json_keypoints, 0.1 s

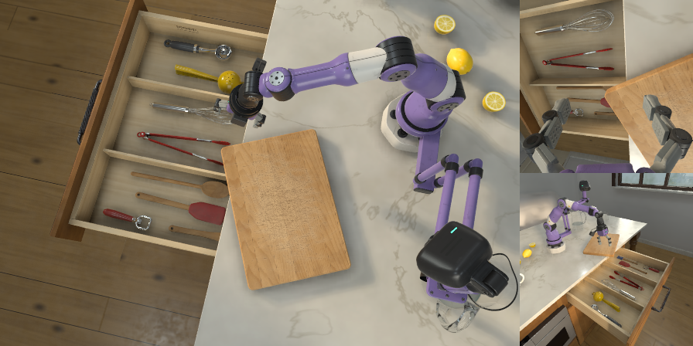R 430 119 280, 23 -4 -97, -97 6 -23, 82. Camera 296 452 1161, 6 -24 -97, -98 -21 -1
{"arm": {"points": [402.4, 124.1, 396.3, 479.0, 115.7, 291.2, 380.1, 122.3, 267.9]}}

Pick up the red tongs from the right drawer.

{"arm": {"points": [418.4, 118.3, 377.2, 499.0, 118.6, 274.8, 401.1, 109.9, 248.2]}}
